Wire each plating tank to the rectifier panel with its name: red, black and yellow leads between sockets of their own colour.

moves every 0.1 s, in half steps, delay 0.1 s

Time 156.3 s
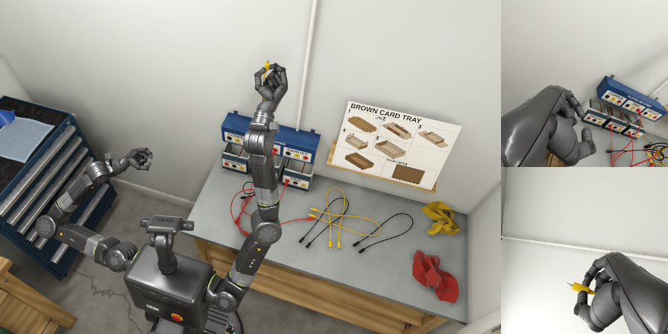C554 R503671460460436565585501552001t519535606i520557608m507545563r490543556l478542550e505774385 L389810478591542502502500400010t517471607i518435608m506457574r490460566l479461560e292836418

hold
hold
hold
hold
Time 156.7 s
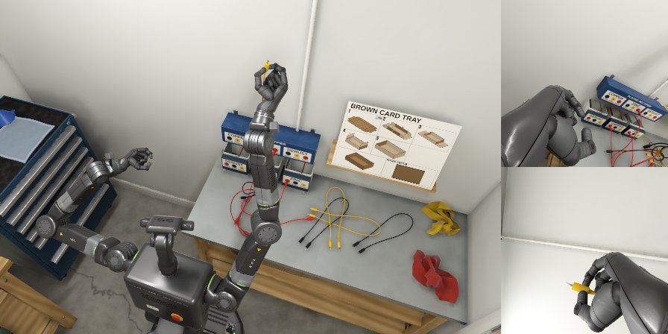C554 R503671460460436566585501552001t519535606i520557608m507545563r490543556l478542550e505774385 L389810478591542502502500400010t517471607i518435608m506457574r490460566l479461560e292836418

hold
hold
hold
hold
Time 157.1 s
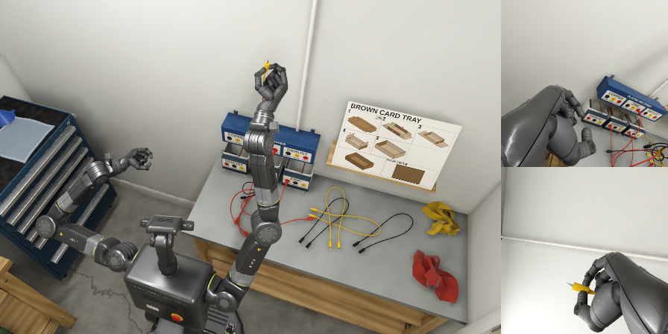C554 R503671460460436566585501552001t519535606i520557608m507545563r490543556l478542550e505774385 L389810478591542502502500400010t517471607i518435608m506457574r490460566l479461560e292836418

hold
B500499501
R500498497 B500498502
B499496503
R500498494501502499500 B499495504
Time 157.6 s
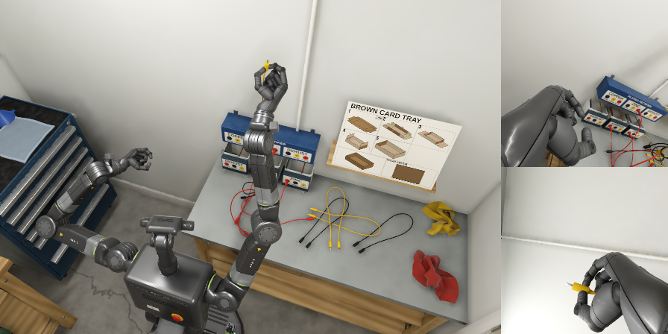C554 R503671460460436565585501552001t519535606i520557608m507545563r490543556l478542550e505774385 L389810478591542502503500400010t517471607i518435608m506457574r490460566l479461560e292836417

R499498493 B499493506
R497498494500504500500 B499492507
R497500497 B499491508
R496498496500504500500 B499490508
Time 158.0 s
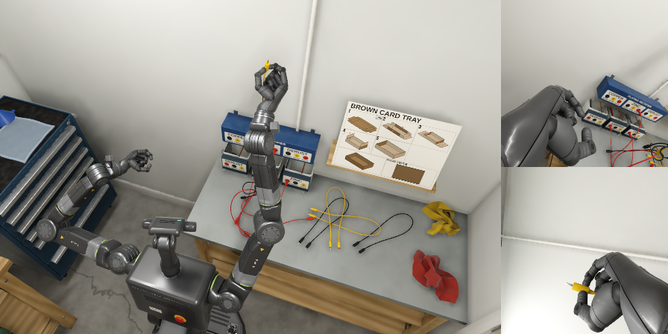C554 R503671460460436565585500552001t519535606i520557608m507545563r490543556l478542550e508774385 L390810476591542504504500400010t517471607i518435608m506457574r490460566l479461560e294836414

R493498495500504500500 B498489510
R493498495500506500500 B498488511
R493498493500506500500 B498487512
R492498494 B498486512
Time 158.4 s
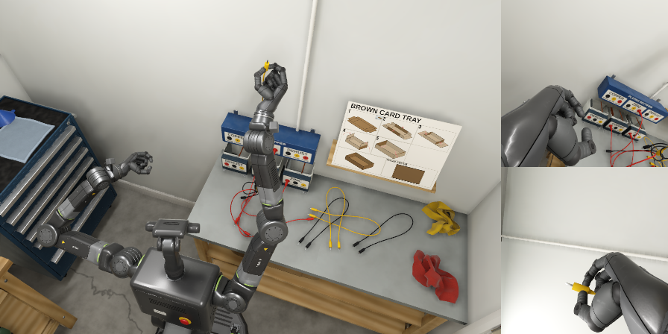C554 R502671460460436565585500552001t519535606i520557608m507545563r490543556l478542550e510773385 L390810473590542506507500400010t517471607i518435608m506457574r490460566l479461560e296836408

R495500497500506500500 B498485513
R492498497500506500500 B498484513
R492498497500506500500 B498484514
R490498495501506501500 B498483514
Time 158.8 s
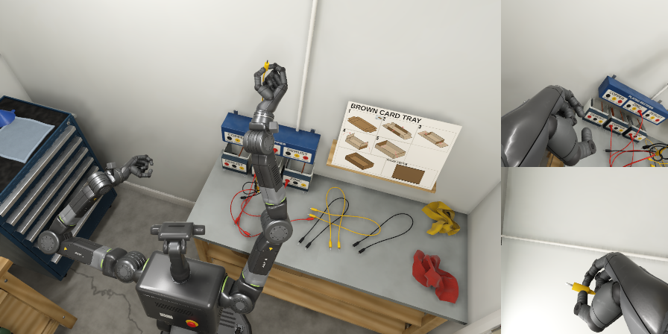C554 R503671460460436565585500552001t519535606i520557608m507545563r490543556l478542550e514773386 L392810469590542510511500401010t517471607i518435608m506457574r490460566l479461560e300836401

R490498495501506501500 B498483515
R492498494500506500500 B498483515
R495500494500506500500t503516491i503484489 B497483515
R490498495500506500500 B497482515
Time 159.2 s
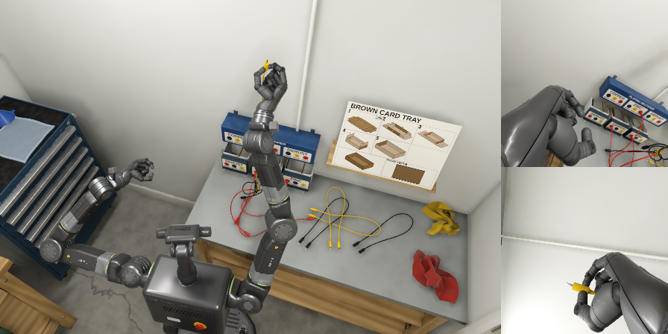C554 R502671460460436565585500553001t519535606i519557608m507545563r490543556l478542550e517772387 L393810465590542514515500401010t517471607i518435608m506457574r490460566l479461560e304836393

R492498494500506500500 B498483514
R492498494500508500500 B498483514
R492500497 B498484514
R490498498500506500500 B498484514
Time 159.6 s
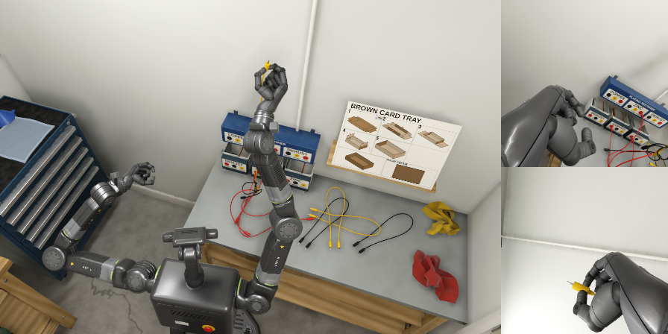C554 R503671460460436565585500552001t520535606i519556607m507545563r490543556l478542550e521772387 L395810461589542518520500402010t517471607i518435608m506457574r490460566l479461560e310836385

R493498495500506500500 B498485513
R495498497500506500500 B498486512
R496498496500504500500 B498487512
R493498495500504500500 B498487511
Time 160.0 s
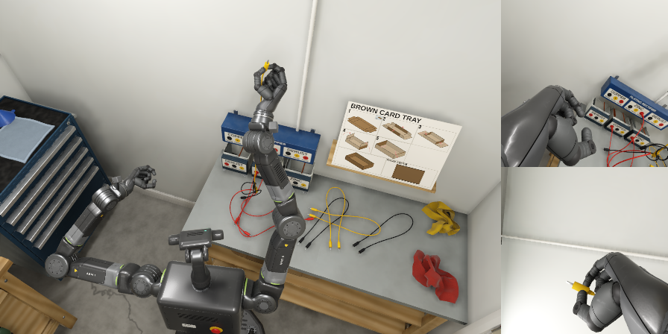C554 R502671460460436565585500552001t521535606i519556607m507545563r490543556l478542550e524771388 L397810457588542521523500403010t517471607i518435608m506457574r490460566l479461560e314836378

R495500497500504500500 B498488510
R496498496500504500500 B498489509
R499498496500504500500 B499491508
R497498497500504500500 B499492507
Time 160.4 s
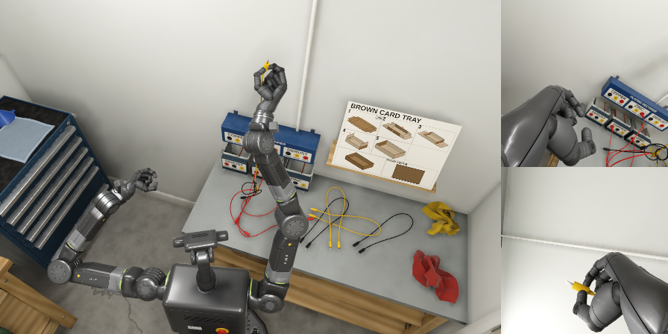C554 R502671460459436565585500553001t521535606i519556607m507545563r490543556l478542550e526770389 L398810454588542524526500403010t517471607i518435608m506457574r490460566l479461560e318836372

R499498499t501516492 B499493506
R499498499501502501500 B499494505
R502498496501502501500 B500496504
B500498503
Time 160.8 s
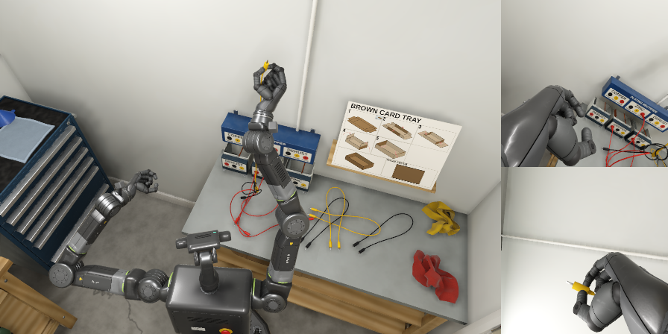C554 R502671460460435565585500553001t520535606i519556608m507545563r490543556l478542550e527770389 L399810452587542525528500404010t517471607i518435608m506457574r490460566l479461560e321836369

hold
hold
hold
R503498497
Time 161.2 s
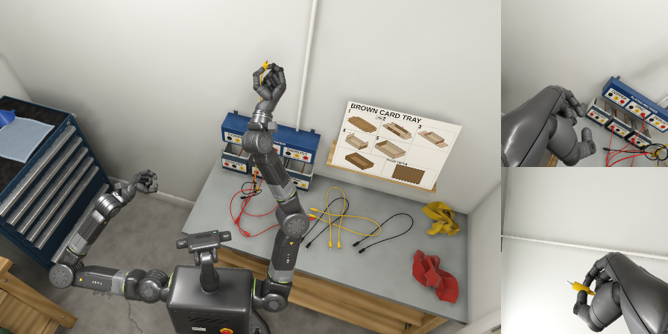C554 R501671460460435565585500553001t520535606i519556608m507545563r490543556l478542550e527770390 L399810452587542525528500404010t517471607i518435608m506457574r490460566l479461560e321836368

hold
hold
hold
L517500498500496500500t500503500i500497500
Rt500515492 L534502496500492503500
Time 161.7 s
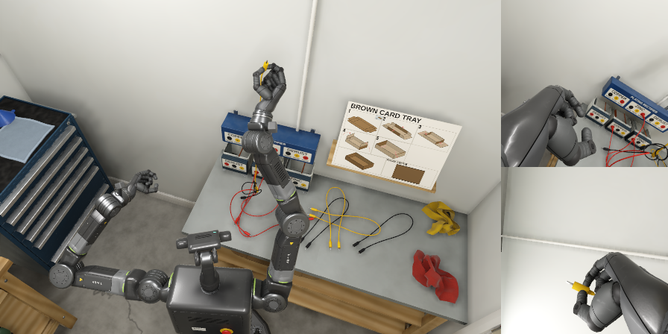C554 R502671460460435565585500553001t520535606i519556608m507545563r490543556l478542550e527770390 L399810452587542525528500404010t517471607i518435608m506457574r490460566l479461560e321836368

L564506494498484507500
L585508493497478508500
L612510491497470508500
L628512490495466510500e558380598
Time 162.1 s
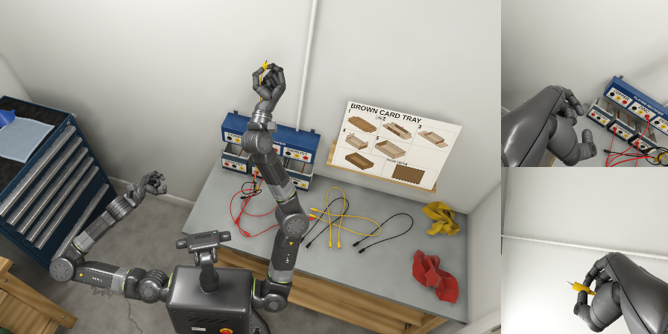C554 R501671460460435565585500552001t519535606i519556607m507545563r490543556l478542550e527770390 L409811452583546533537500407014t517473607i518433608m506457574r490460566l479461560e323830374

L639514488495464510500
L639514488492462510500
L639514488492462510500e663348604
L639514488492464510500e690362583
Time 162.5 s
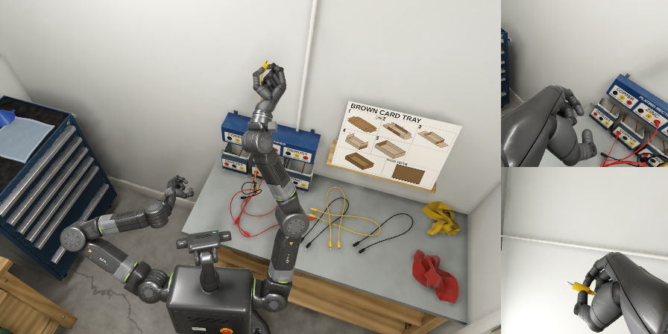C554 R502671460460435565585500552001t519535606i519556607m507545563r490543556l478542550e527770390 L434814450570552549558500418014t517474607i518433608m506457574r490460566l479461560e339804395

L637516488493466507500e699388560
L632518489493466507500e700420543
L624518491493470507500e690448526
L618518491493472507500
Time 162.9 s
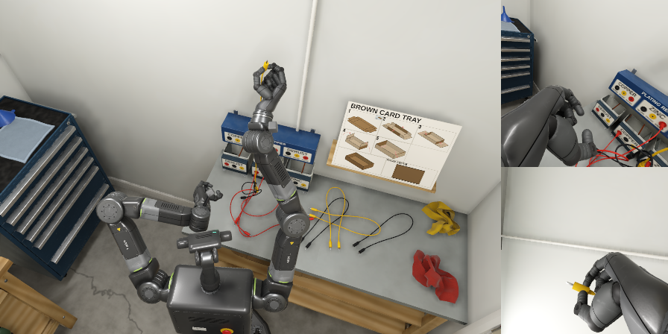C554 R502671460460435565585500552001t519535606i519556607m507545563r490543556l478542550e527770390 L459818449553558561576500434014t517474607i518433608m506457574r490460566l479461560e377781408

L608518495493476504500
L599520497493478504500
L586524506496486501500
L572526511499492501500
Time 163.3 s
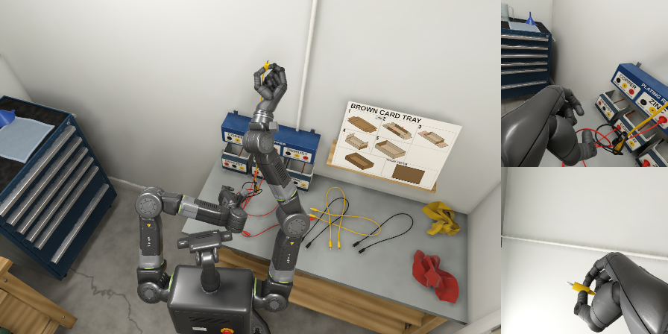C554 R502671460460435565585500553001t519535606i519556607m507545563r490543556l478542550e526770390 L480822449539563567586500449014t517474607i518433608m506457574r490460566l479461560e409778410

L550524514
L533518510
L514508504
hold
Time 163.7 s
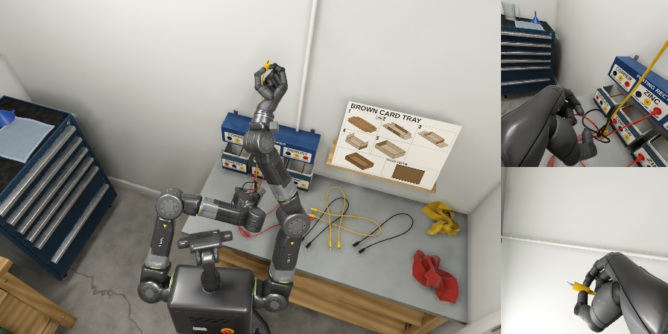C554 R503671460460435565585500552001t519535606i519556607m507545563r490543556l478542550e526770390 L492827451536564568588501453014t517474607i518433608m506457574r490460566l479461560e422782411

L499498499
hold
hold
hold
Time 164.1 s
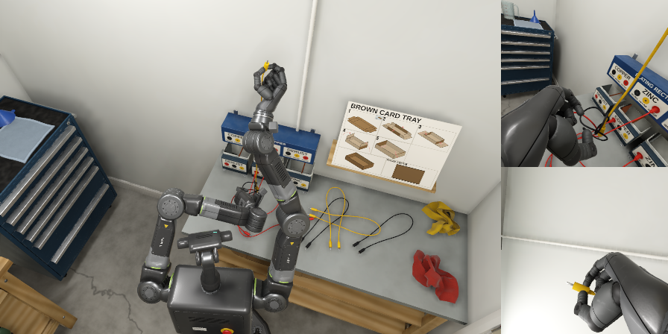C554 R502671460460435565585500553001t519535606i519556607m507545563r490543556l478542550e526770390 L493827451536564567588500452014t517474607i518433608m506457574r490460566l479461560e423782411

hold
L495496494
hold
hold
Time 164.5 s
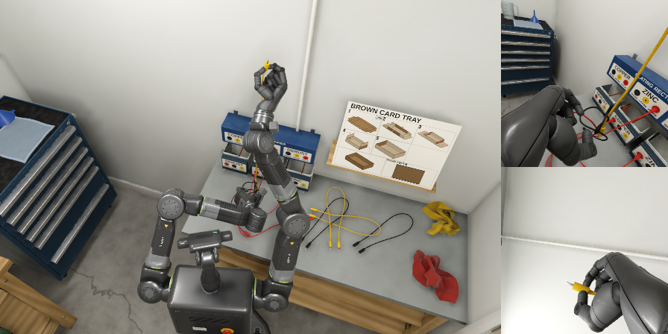C554 R503671460460435565585500553001t519535606i519556607m507545563r490543556l478542550e526770390 L493827451537564567588500452014t517474607i518433608m506457574r490460566l479461560e423782411

hold
hold
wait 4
L501506507e504514513
L508514517e508528527
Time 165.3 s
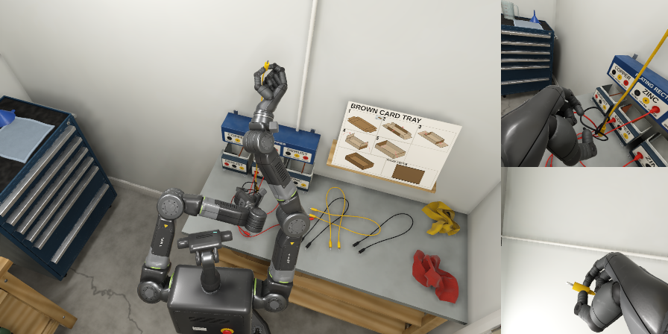C554 R502671460460435565585500553001t519535606i519556607m507545563r490543556l478542550e526770390 L493827451537564567588500452014t517474607i518433608m506457574r490460566l479461560e423782411

L511524528e511534530
L515528532
L515530535e517536525
L517528533499500499500e514542530
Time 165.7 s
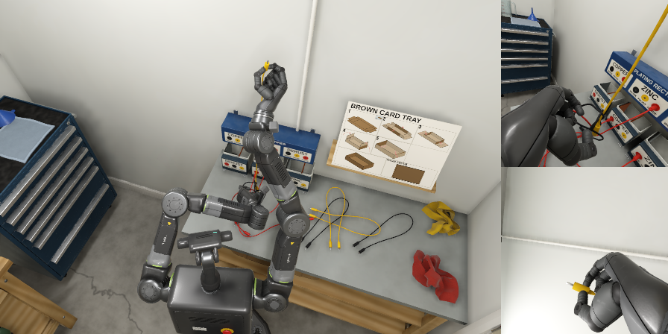C554 R502671461460435565585500552001t519535606i519556607m507545563r490543556l478542550e527770390 L495832457536564567588500452014t517474607i518433608m506457574r490460566l479461560e425787415

L514526530e514540528
L511520525e512534522
L505512514e509522513
Le502512509
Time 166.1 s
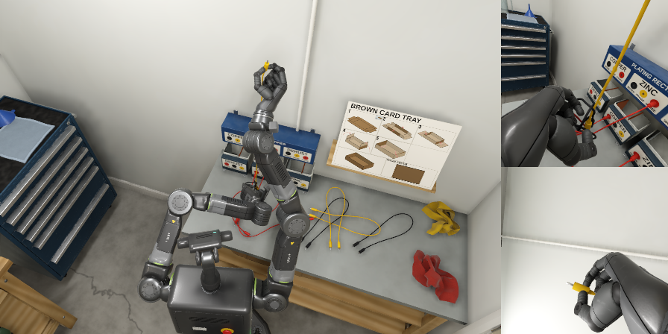C554 R502671460460435565585500553001t519535606i519556607m507545563r490543556l478542550e526770390 L499837463537565567588500452014t517474607i518433608m506457574r490460566l479461560e428795420

hold
hold
Rt500515492i504484488
hold
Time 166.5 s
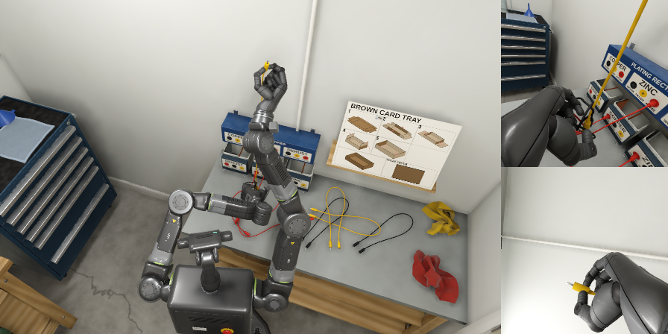C554 R502671460460435565585500552001t519535606i519556607m507545563r490543556l478542550e527770390 L499838463537565567588500452014t517474607i518433608m506457574r490460566l479461560e428796422

hold
hold
hold
Lt500496500i500504500
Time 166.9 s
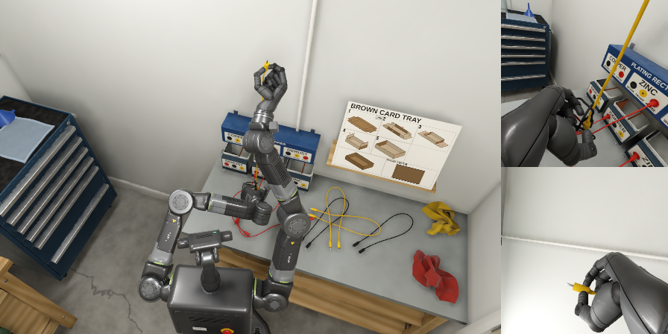C554 R502671460460435565585500552001t518535606i519556607m507545563r490543556l478542550e527770390 L499838463537565567588500452014t517474607i518433608m506457574r490460566l479461560e428796422

Lt500495500i500505500
Li500505500
Li500505500
Li501505500
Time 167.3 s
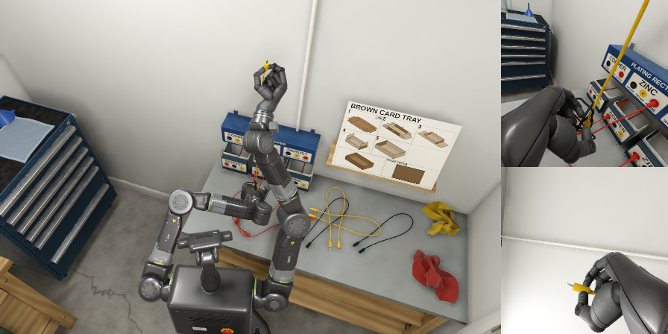C554 R502671460460435565585500553001t518535606i519556607m507545563r490543556l478542550e527770390 L499838463537565567588500452007t517469607i518437608m506457574r490460566l479461560e428796422

Lt500499500i501505500
Lt500497500i501505500
Lt500496500i500505500
Lt500496500i500505500
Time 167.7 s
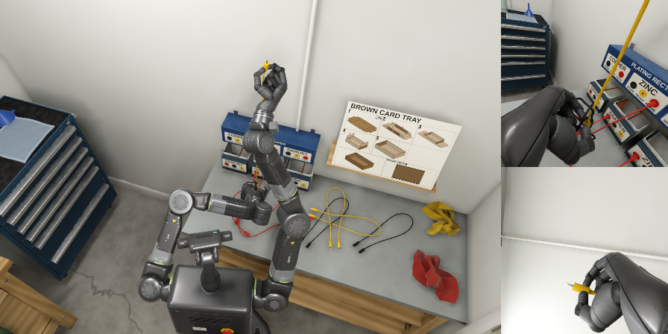C554 R502671460460435565585500553001t518535606i519556607m507545563r490543556l478542550e527770390 L499838463537565567588500452002t517467607i519443608m506457574r490460566l479461560e428796422

Lt500497500i500505500
Lt500497499
Lt500497500i500503499
Lt500497500i501505498
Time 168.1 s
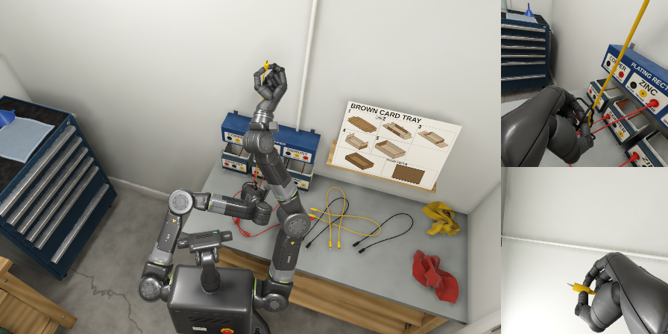C554 R502671460460435565585500553001t518535606i519556607m507545563r490543556l478542550e527770390 L499838463537565567588500452000t517463606i519448609m506457574r490460566l479461560e428796422

Lt500496500
Lt500495500
hold
Lt500494499
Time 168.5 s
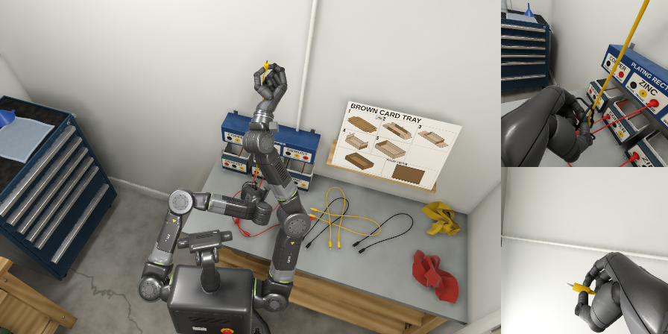C554 R502671460460435565585500553001t518535606i519556607m507545563r490543556l478542550e527770390 L499838463537565567588500452000t517461608i519450608m506457574r490460566l479461560e428796422

Lt501494499
L497500497t501493498
L497512494t501498498i500502498
L496524493499500501500t501496497i501505497m500500499l500500499
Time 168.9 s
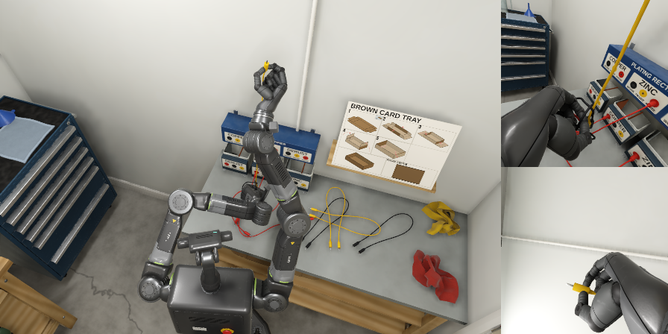C554 R502671460460435565585500553001t518535606i519556607m507545563r490543556l478542550e527770390 L499838463537565567588499452000t517459608i519448609m506457574r490460566l479461560e428796422

L495536491t502493495i502508495m500500497r500500497l500500497e505530517
L493540490499500501500t502490494i502510494l501500497e502538523
L495544488499500501500i501509494m500500497r500500497e503538521
L494542487499500501500m500500497r500500497l501499497
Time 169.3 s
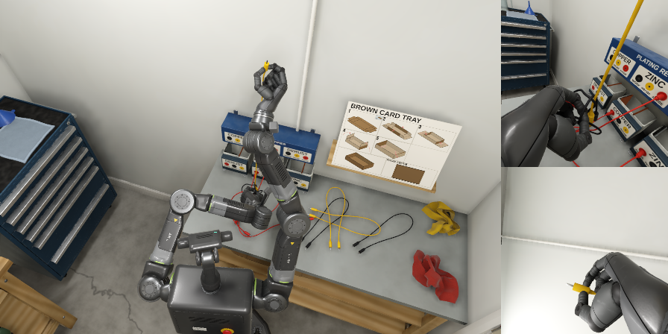C554 R502671460460435565585500553001t518535606i519556607m507545563r490543556l478542550e527770390 L498845462536566566588500452000t517459607i521450608m506457572r490460563l479461557e428801424

L494546484497500503500m500500497
L494546481t502493496i501506496m500500497r500500497
L494548481496498501500t502495497i501505497m500500497r500500497l500500498e505540517
L491550481m500500497r500499498e502550523
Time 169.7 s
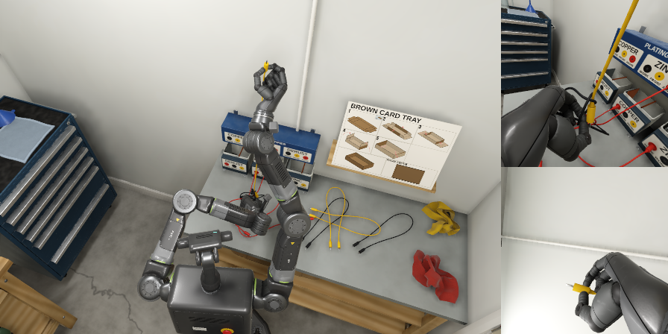C554 R502671460460435565585500553001t517535606i519556607m507545563r490543556l478542550e527770390 L497854459535567565588500452000t516459607i519449608m506456568r490460560l479460554e429805426

L491550481496500501500t502493497m500500497r500499498l500499498e503546519
L491548478t502492496i501506496m500500497
Rt503516491i504484489 L491550475497500503500i501507495m500499498r499499498l500499499
L491546475497500503500t503491495i502508495m500499498l500499499e504542513
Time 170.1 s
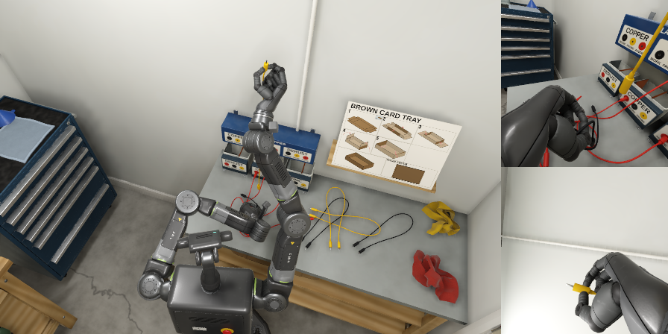C554 R502671460460435565585500553001t517535606i519556607m507545563r490543556l478542550e527770390 L496865455535569564588500452000t516459607i519449608m506456564r491459558l479459552e430813430

L493538480t502490494i501509494e502548514
L492530485497500500500t502491495r500499499l500499499e499538511
L496514493e501518504
L496504496r500498499
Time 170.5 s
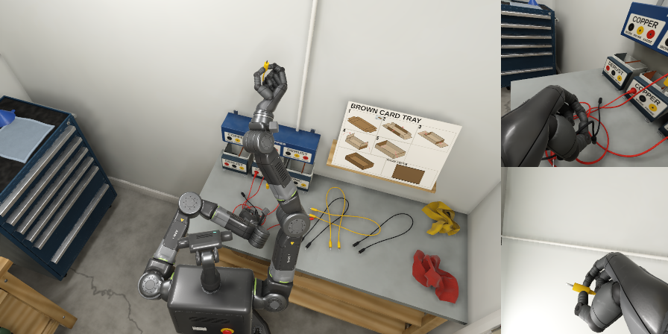C554 R502671460460435565585500553001t518535606i519556607m507545563r490543556l478542550e526770390 L495872452534570563588500452000t516458607i520450608m506455563r490458556l478458551e431821432

hold
hold
hold
hold
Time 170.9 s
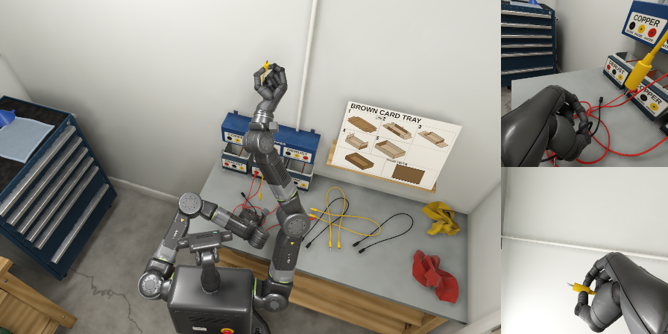C554 R502671460460435565585500553001t518535606i519556607m507545563r490543556l478542550e527770390 L495873452534570562588500452000t516458607i520450608m506455563r490457556l478458551e431822432

hold
L499498499
hold
hold
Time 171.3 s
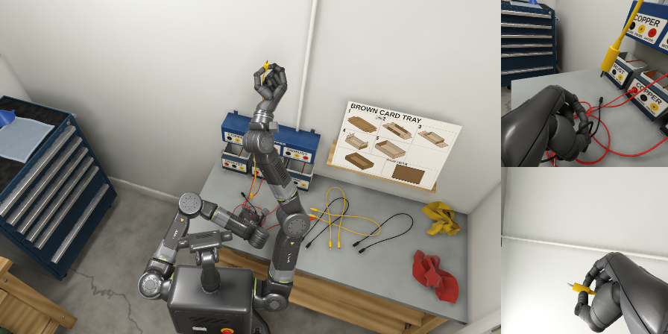C554 R502671460460435565585500553001t518535606i519556607m507545563r490543556l478542550e527770390 L495873452534570562588500452000t516458607i520450608m506455563r490457556l478458551e431822432

hold
hold
hold
hold
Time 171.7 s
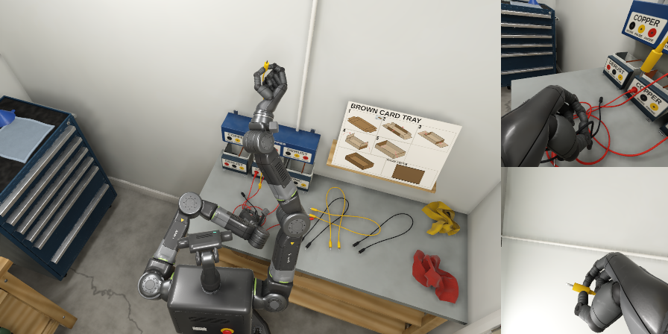C554 R502671460460435565585500553001t518535606i519556607m507545563r490543556l478542550e527770390 L495873452534570562588500452000t516458607i520450608m506455563r490457556l478458551e431822432

hold
hold
hold
hold
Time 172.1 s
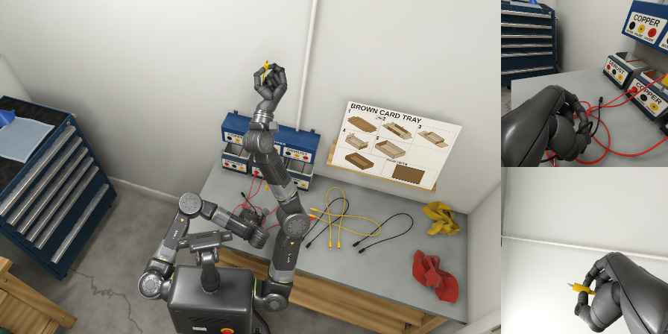C554 R502671460460435565585500553001t518535606i519556607m507545563r490543556l478542550e527770390 L495873452534570562588500452000t516458607i520450608m506455563r490457556l478458551e431822432

hold
hold
hold
hold
